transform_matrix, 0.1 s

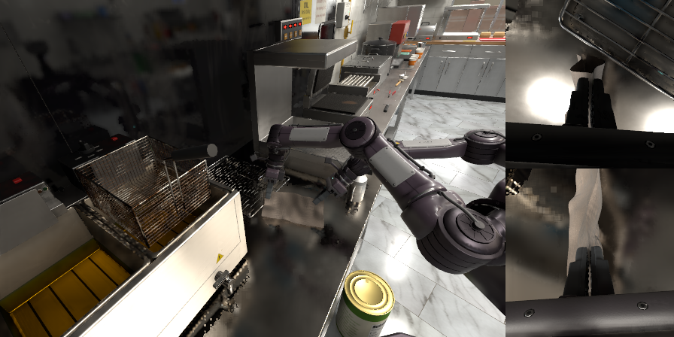R 512 298 76, 4 70 -71, 88 -36 -30, 3. L 586 471 83, -21 27 -94, 88 -35 -30, 3. Camera -156 626 720, 83 -11 -55, -18 -98 -7
right matrix: 0.464 0.885 0.042 0.512 0.615 -0.356 0.704 0.298 0.638 -0.301 -0.709 0.076; gripper: 0.003
left matrix: 0.414 0.885 -0.213 0.586 0.895 -0.354 0.271 0.471 0.165 -0.303 -0.939 0.083; gripper: 0.003

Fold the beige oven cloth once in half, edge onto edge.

right matrix: 0.439 0.896 0.069 0.525 0.626 -0.360 0.692 0.292 0.645 -0.261 -0.719 0.065; gripper: 0.005
left matrix: 0.414 0.895 -0.166 0.598 0.895 -0.366 0.256 0.466 0.168 -0.255 -0.952 0.072; gripper: 0.000
